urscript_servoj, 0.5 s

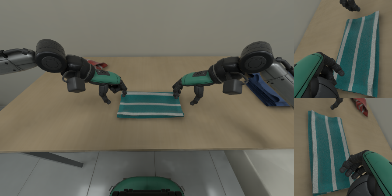R joints 51 57 -27 128 78 -81 -1, 449 -153 893, -1 -2 -100, 58 81 -3, 50, tips 15 14 124, 21 79 125, 4 79 125, -13 80 122, -27 81 109. L joints 120 68 -102 127 93 -53 6, 454 126 894, -1 2 -100, -59 81 2, 32, tips 15 -14 124, 15 -79 125, 7 -44 74, -10 -40 66, -21 -39 60. Torso joints 159. Base. Head 0 35. Camera 189 0 1195, 66 0 -75, 0 -100 0
servoj([0.8883, 0.9984, -0.4677, 2.2317, 1.3662, -1.4202, -0.0247]) # right
rq_move(123) # right
set_thumb([0.015, 0.014, 0.124]) # right
set_index([0.021, 0.079, 0.125]) # right
set_middle([0.004, 0.079, 0.125]) # right
set_ring([-0.013, 0.080, 0.122]) # right
set_little([-0.027, 0.081, 0.109]) # right
servoj([2.0858, 1.1810, -1.7865, 2.2182, 1.6153, -0.9195, 0.1097]) # left
rq_move(170) # left
set_thumb([0.015, -0.014, 0.124]) # left
set_index([0.015, -0.079, 0.125]) # left
set_middle([0.007, -0.044, 0.074]) # left
set_ring([-0.010, -0.040, 0.066]) # left
set_little([-0.021, -0.039, 0.060]) # left
set_torso([0.159])
set_base([0.000, 0.000, 0.0000])
set_head([0.0001, 0.6121])

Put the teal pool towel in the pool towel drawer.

servoj([0.9740, 0.8696, -0.5278, 2.0311, 1.5190, -1.4885, -0.4307]) # right
rq_move(118) # right
set_index([0.021, 0.080, 0.125]) # right
set_middle([0.004, 0.080, 0.125]) # right
set_little([-0.027, 0.082, 0.109]) # right
servoj([1.9800, 1.0742, -1.7118, 2.0168, 1.9103, -0.9411, -0.4430]) # left
rq_move(169) # left
set_index([0.015, -0.080, 0.125]) # left
